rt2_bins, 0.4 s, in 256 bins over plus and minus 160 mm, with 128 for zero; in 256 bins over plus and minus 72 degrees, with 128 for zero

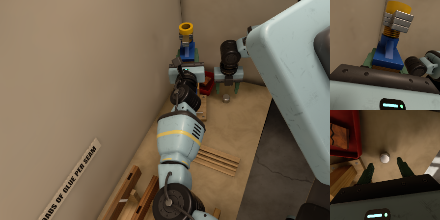R 544 -359 65, 0 0 -100, -86 -52 0, 65. L 640 -228 332, 52 -86 0, -86 -52 2, 46. Base. Camera 238 327 903, 45 -43 -78, -80 -58 -13

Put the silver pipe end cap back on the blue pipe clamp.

0 128 128 128 128 128 128 104 128 129 105 128 128 128 177 128 128 128
